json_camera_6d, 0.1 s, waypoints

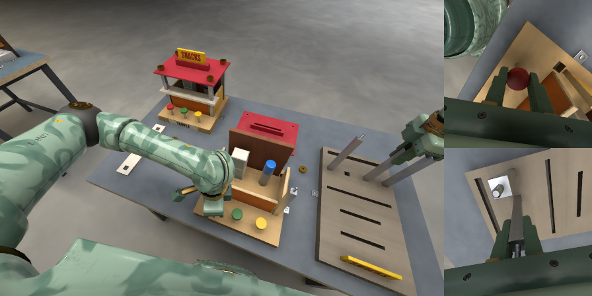R 514 28 499, 0 60 80, -36 75 -56, 15. L -21 171 506, 0 61 79, -2 -79 61, 30. Base. Camera 584, 0 -60 -80
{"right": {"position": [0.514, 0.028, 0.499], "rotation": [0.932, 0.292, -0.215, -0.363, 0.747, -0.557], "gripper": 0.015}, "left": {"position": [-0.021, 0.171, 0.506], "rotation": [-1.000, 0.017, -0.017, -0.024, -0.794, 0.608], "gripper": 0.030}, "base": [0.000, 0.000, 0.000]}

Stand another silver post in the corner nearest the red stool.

{"right": {"position": [0.511, 0.007, 0.470], "rotation": [0.933, 0.287, -0.215, -0.359, 0.745, -0.563], "gripper": 0.000}, "left": {"position": [-0.021, 0.171, 0.506], "rotation": [-1.000, 0.019, -0.015, -0.025, -0.801, 0.598], "gripper": 0.048}, "base": [0.000, 0.000, 0.000]}
